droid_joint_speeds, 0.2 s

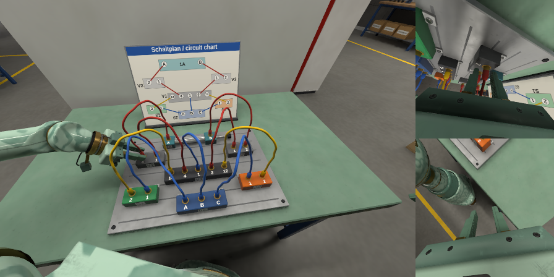R joints 98 100 -85 121 145 -99 -30, 332 -391 181, 8 42 -90, 99 -16 1, 34. L joints 45 91 -64 122 -83 35 130, 406 316 67, 40 -55 -73, 81 58 1, 27. Torso joints 340. Base. Head 12 47. Camera 142 16 496, 66 14 -74, 21 -98 0

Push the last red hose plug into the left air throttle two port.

[0.00, 0.01, 0.00, 0.00, 0.00, 0.00, 0.00, 0.69, 0.00, 0.03, 0.00, 0.00, 0.06, 0.00, -0.05, 0.76, 0.000, 0.000, 0.000, 0.00, 0.00, 0.00]
